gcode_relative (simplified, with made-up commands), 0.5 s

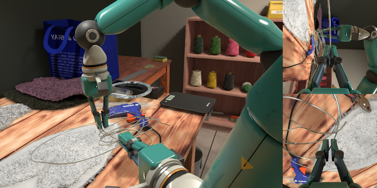R 585 -122 137, -4 8 -100, 95 32 -2, 5. L 516 34 177, 48 -88 0, 0 0 100, 0. Camera 504 452 446, -5 -93 -37, -100 6 -2

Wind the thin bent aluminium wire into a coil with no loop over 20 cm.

T1 G91 G1 X-22.4 Y-35.4 Z2.3 A-4.1 B-0.1 C-34.8 S0.1
T2 G91 G1 X0.0 Y0.0 Z0.0 A0.0 B0.0 C0.0 S0.0
